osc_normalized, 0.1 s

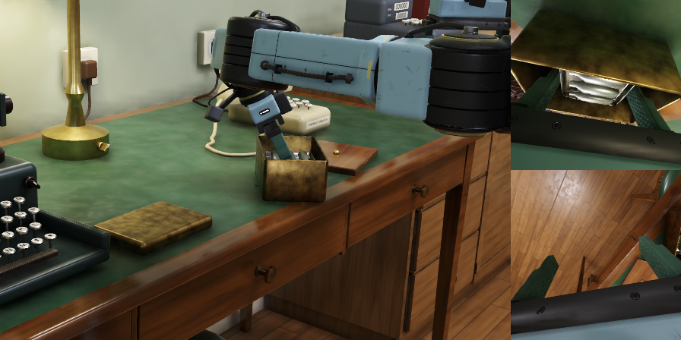R 460 58 233, 0 0 -100, 0 100 0, 110. L 572 317 57, -4 -46 -89, 100 -8 0, 90. Camera -849 618 479, 94 -16 -30, -16 -99 4

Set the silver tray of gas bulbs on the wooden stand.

[0.000, 0.000, 0.000, 0.000, 0.000, 0.000, -1.00, 0.005, -0.008, 0.101, 0.000, 0.000, 0.000, -0.51]
